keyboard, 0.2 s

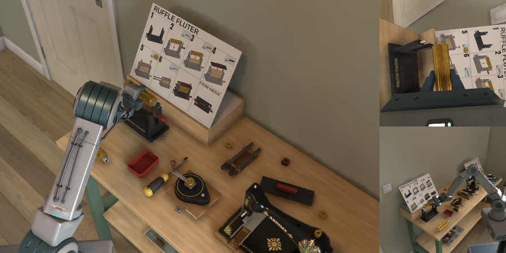R -174 1134 1145, 30 47 83, 34 -86 37, 37. Base. Camera 1305, 0 75 66, 100 0 0

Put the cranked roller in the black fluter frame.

> a3 f14 w6 x10
